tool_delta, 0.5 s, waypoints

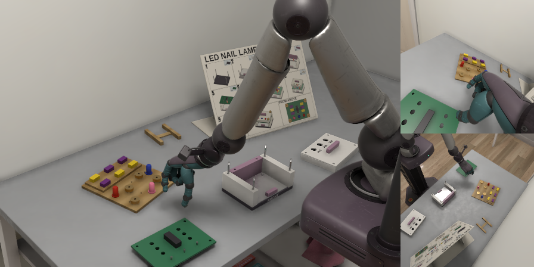R -36 796 1097, -17 98 -13, -66 -2 75, 41, tips 15 8 125, 15 85 126, 6 43 74, -10 40 66, -21 39 60. Base. Camera 891, 2 49 87, 100 -3 0

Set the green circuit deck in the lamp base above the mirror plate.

R552431551502505499500t500500500i500501500m500500500r500500500l500500500 B500500500
